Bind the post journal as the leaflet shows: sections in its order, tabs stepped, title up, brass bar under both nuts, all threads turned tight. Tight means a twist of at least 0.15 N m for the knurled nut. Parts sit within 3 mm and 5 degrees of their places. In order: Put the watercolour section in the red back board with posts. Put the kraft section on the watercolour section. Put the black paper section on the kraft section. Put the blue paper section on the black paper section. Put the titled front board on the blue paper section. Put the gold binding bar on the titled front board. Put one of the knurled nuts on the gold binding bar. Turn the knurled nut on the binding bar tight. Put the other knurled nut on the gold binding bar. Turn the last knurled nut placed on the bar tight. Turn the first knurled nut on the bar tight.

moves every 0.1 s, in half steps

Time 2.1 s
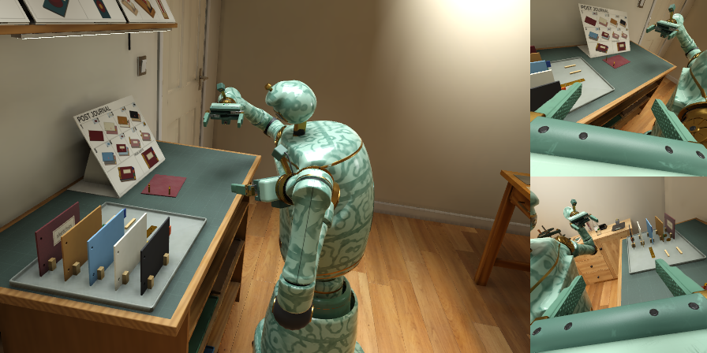C521 R472590602499524403400508503110e519612699 L504594484446532578582498558110e534648439

hold
R500498500
R501494497496498501500
R501486496491498503500
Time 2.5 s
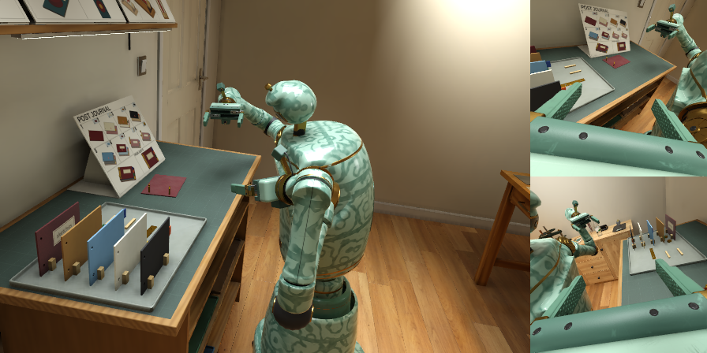C521 R472589601499522402400508502110e519611699 L504594484446532578582498558110e534649439

R500476494485496505500
R499466492479496507500
R496458489473496509500 L502498499
R494450489470496510500e486504496
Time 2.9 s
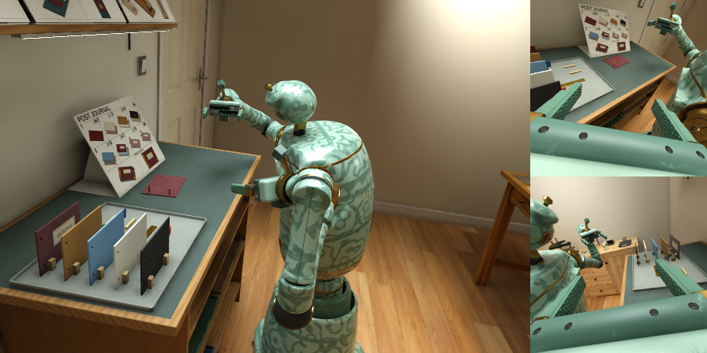C521 R471581599502505400400502498110e517613698 L504594484446532578582498558110e534648439

R487442492465498510500e487502498
R478438492461502509500e482506496
R469436496460506507500e477506493
R460438499460512505500e479502494
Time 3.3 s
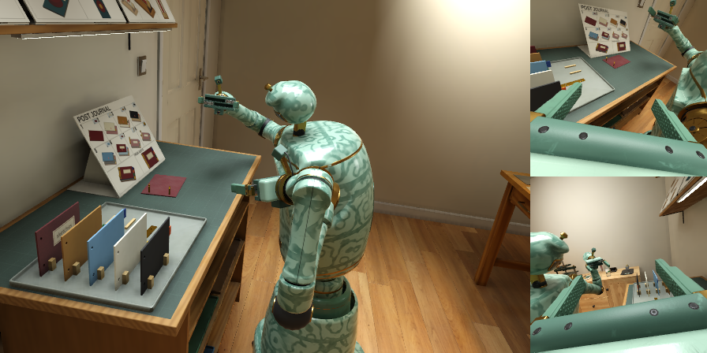C521 R466568598500477403400496501110e512613697 L504593484446532578582498558110e534648439

R449442500462518500500e473500490
R436450498467522496500e469496489
R427464497473526494500e469490489
R418480494480530490500e472488491
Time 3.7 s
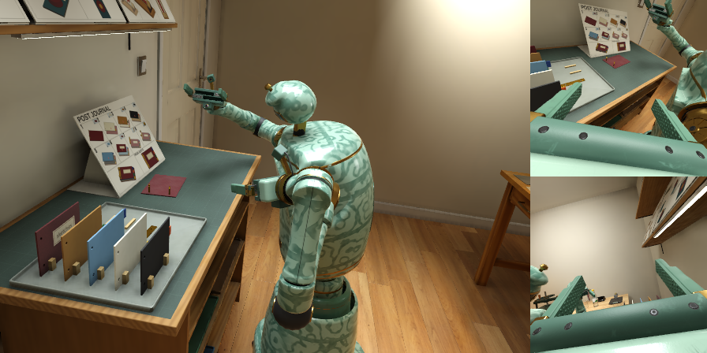C521 R451559597483456412402501518110e506612695 L504594484446532578582498558110e534648439

R413498491490532484500e471484489
R413516485500534481500e474480492
R413536481512534479500e473474490
R421554478522530478500e478472492
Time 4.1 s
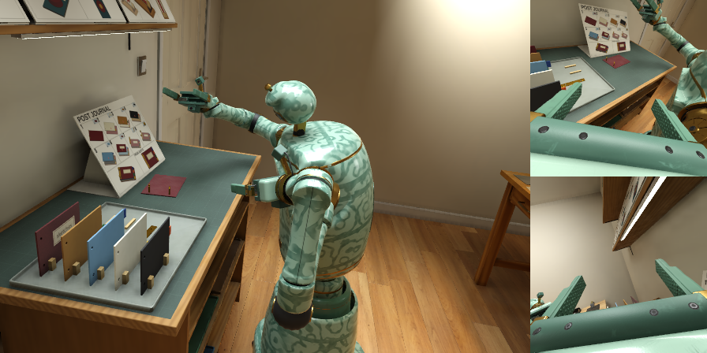C521 R432564594457463417410513541110e500608693 L504594484446532578581498558110e534648439

R430566479528526476500e480466490
R441578482536524475500e484460491
R453584486541520478500e489460493
R468588492544512479500e491462492
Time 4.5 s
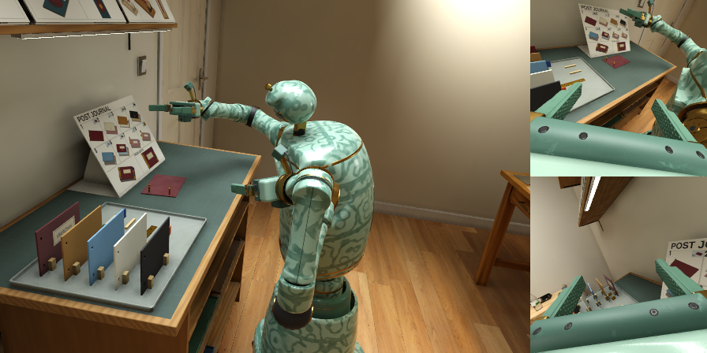C521 R420581590441493420420513558110e496600690 L504594484446532578582498558110e534648439

R480586498544508479500e493462492
R491580503544506481500e499464496
R499572509540502482500e498468494
R504564511535498484500e501470496 Le500500500
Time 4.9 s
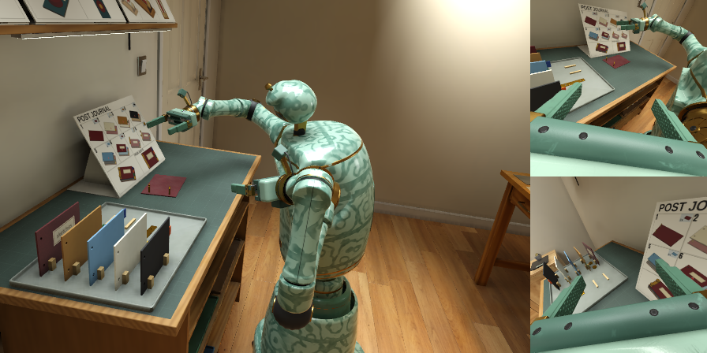C521 R418598591440526424422505563110e495593689 L504593484446532578582498558110e534648439

R506554513529498486500e499476496
R509542514525498487500e503478497 Le500502500
R511530513520498489500e503482497
R508520510513498494500e503484497
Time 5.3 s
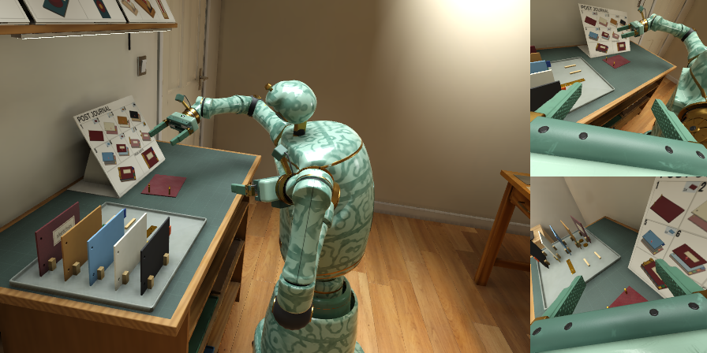C521 R420607594444543429422500562110e496589689 L504594484446532578582498558110e534648439

R504514505507498496500
hold
R501500502502500499500
hold
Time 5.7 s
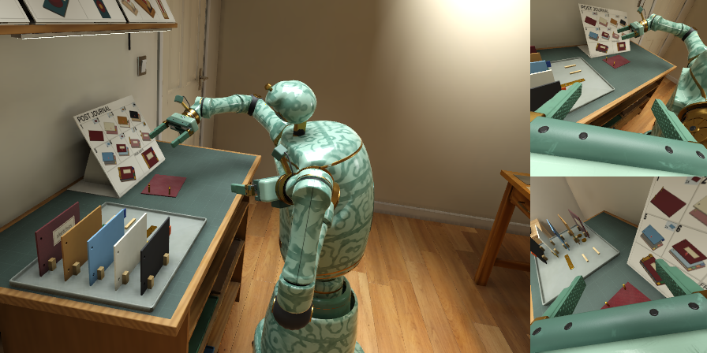C521 R420608594445545430421500561110e496587689 L504593484446532578582498558110e534648439

hold
R502498499
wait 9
B501503503
B505513512
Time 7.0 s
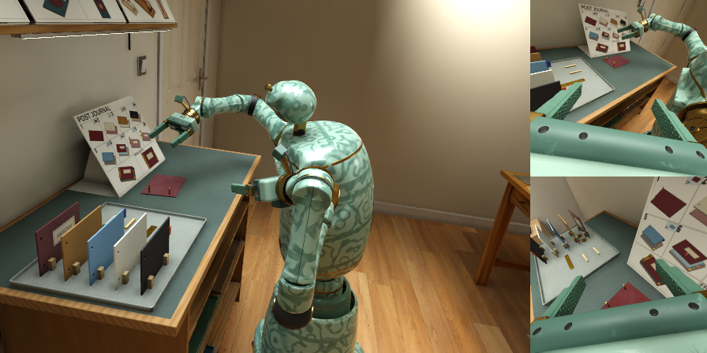C521 R420608594445545429421500561110e496587688 L504593483445532577581498558110e534648439

B510526526
B513536535
B513538536
B510530529
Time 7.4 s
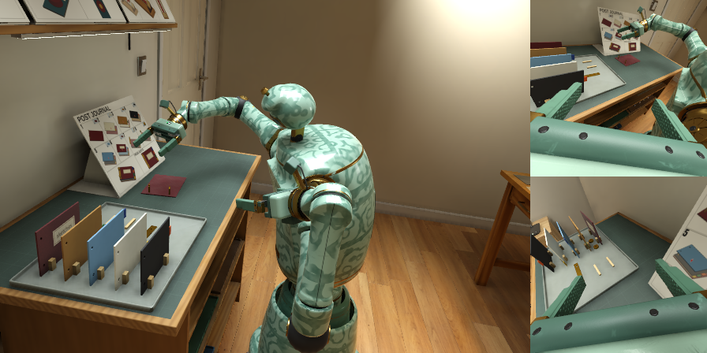C521 R415608564452546425416500554110e482587666 L509594462439532572576498565110e543648421

B505516516
hold
hold
hold
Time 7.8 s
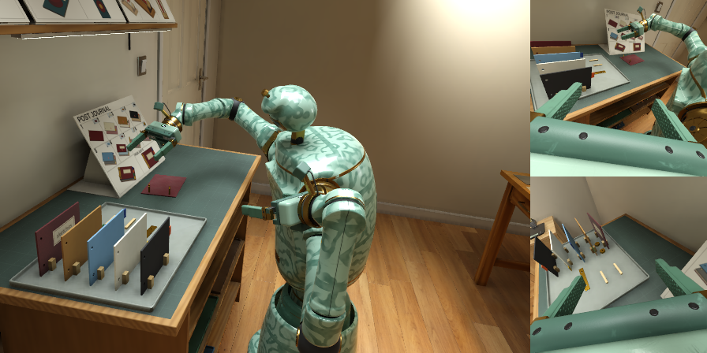C521 R414608557454545424414500551110e478587659 L511593457437532570574498567110e546648416

hold
hold
hold
hold
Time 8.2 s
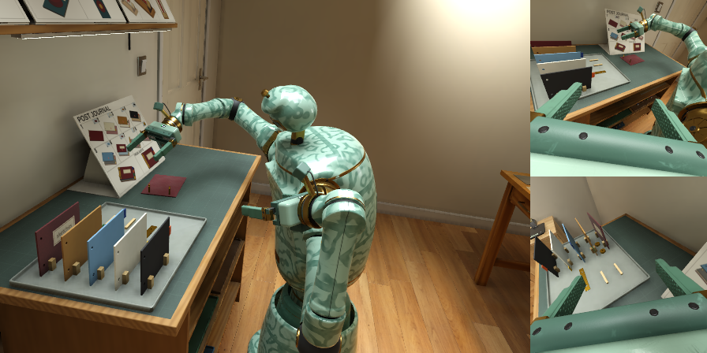C521 R414608556454545424414500551110e478587659 L511593457437532570574498567110e546648416

hold
R511506471496496501460
R523512442492494503460
R532512420492492501460
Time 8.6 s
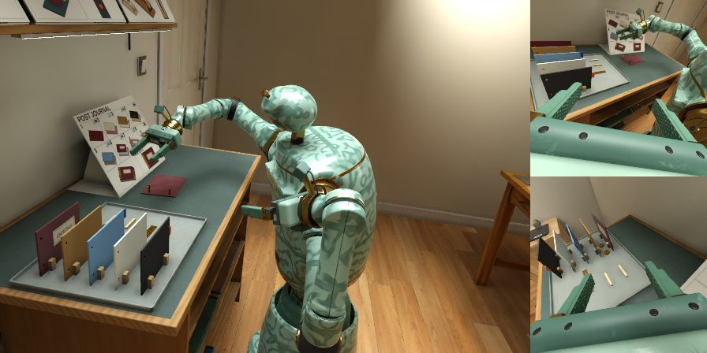C521 R416610550456543421413500549070e475587657 L511593457436532570574498567110e546648416

R538512411492490501460
R540512406490488501469
R542512406486486503500
R542514406483484506500
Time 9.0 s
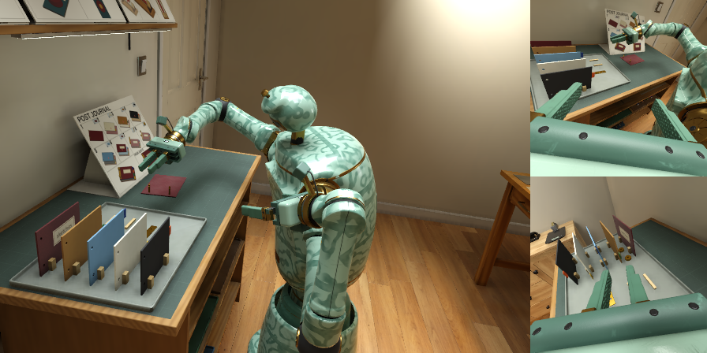C521 R425612530463537415409503541024e465587646 L511594457436532570574498568110e546648416

R540518406481482506500
R538522407479482507500
R536526408476480510500
R533526409474478511500
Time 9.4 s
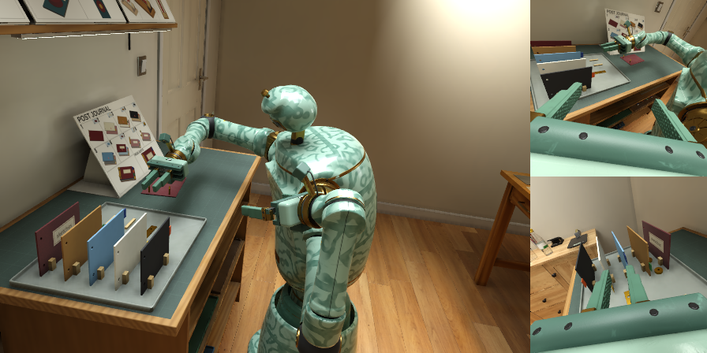C521 R433617509474521406404503527024e454604633 L511594457436532570574498568110e546648416

R527528411474478511500
R518536422478482510500
R511540439484488508500
R506528468491494503500
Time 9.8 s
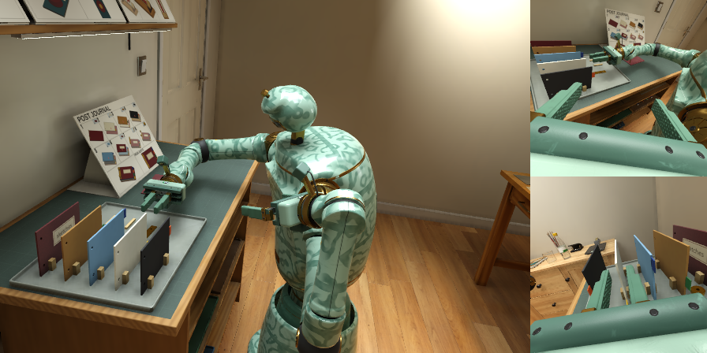C521 R438624492486505401401500514024e452624619 L511594457437532570574498568110e546648416

R501510491496498501500
hold
hold
R496518489
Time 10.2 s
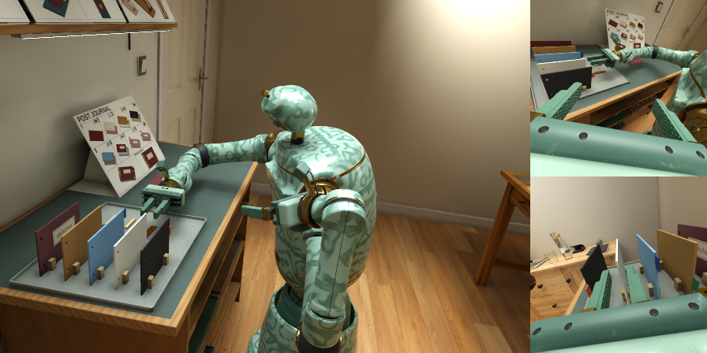C521 R438626491487503401401500513024e452626618 L511594457437532570574498567110e546648416

R494534477
R497536472501500502500
R497530472
R497522472
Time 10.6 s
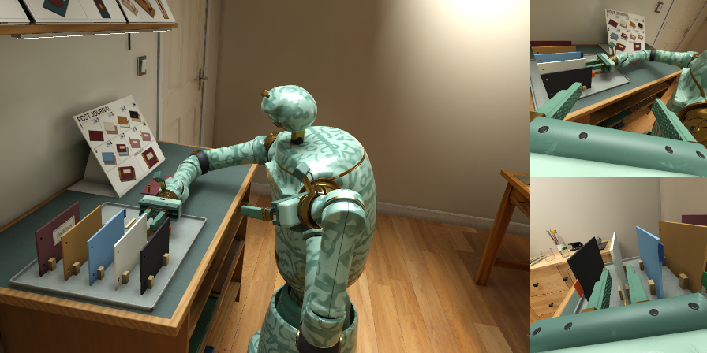C521 R437633485488504401401499512024e452631612 L511594457437532570574498567110e546648416

R497516473
R499508485
hold
hold
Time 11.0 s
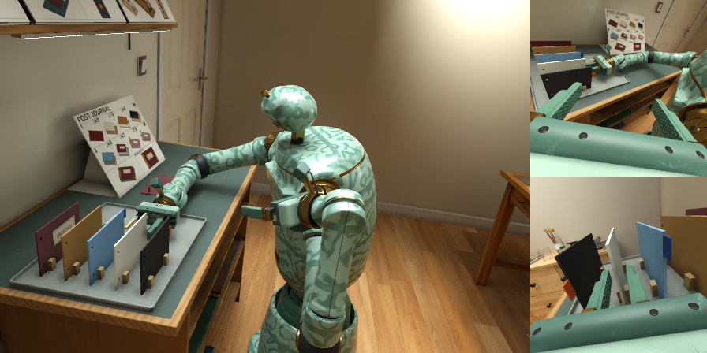C521 R437635482487504401401499513024e453633608 L511593457437532570574498567110e546648416

hold
hold
R500498500498500501476
hold
R500500500500500500500
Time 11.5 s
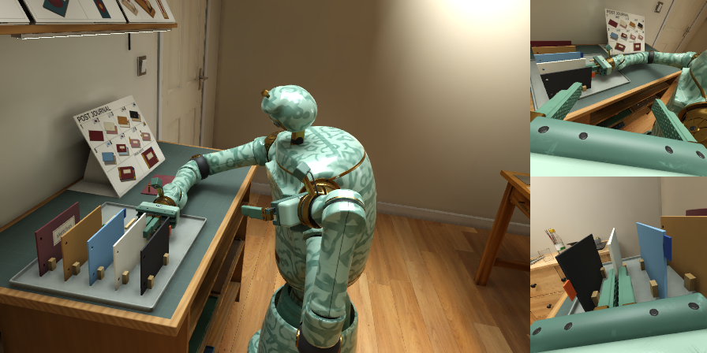C521 R437635482488503401401499512003e453634608 L511594457437532570574498567110e546648416

hold
R500490500
R500472500
R499454503
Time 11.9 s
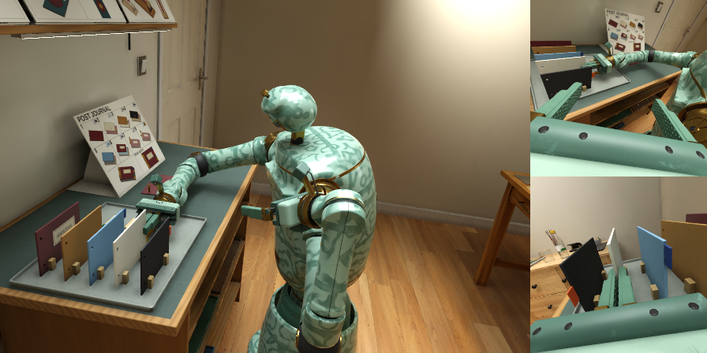C521 R437631482488503401401500512003e452631608 L511594457437532570574498567110e546648416

R499446503
R497450522498500494500
R495462561494496481500
R490476594490492472500
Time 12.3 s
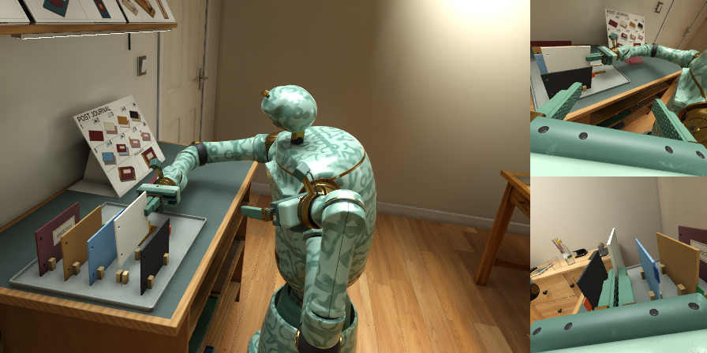C521 R435622491489502401401509511003e450623614 L511594457437532570574498567110e546648416

R485486606487490468500
R486492608487490467500
R484494609488490464500e531454587
R484492609490490463500
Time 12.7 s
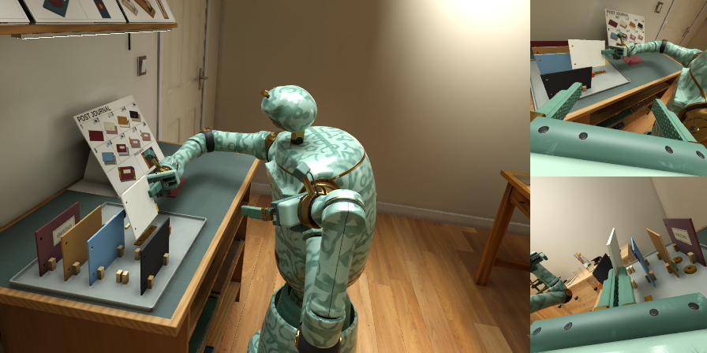C521 R431621514496495400406535502003e456615635 L511594457436532570574498567110e546648416

R482488609492492463500
R482490609496494463500
R482490609496494463500
R482490609498494463500
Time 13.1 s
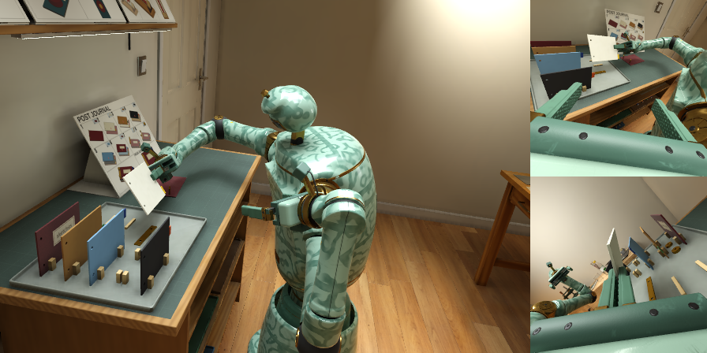C521 R427619538498493400420560497003e465605650 L511593457437532570574498567110e546648416

R481494608500496462500e548468547
R481498608502496461500e546474542
R484502609504496463500e547482539
R483510611506498462500
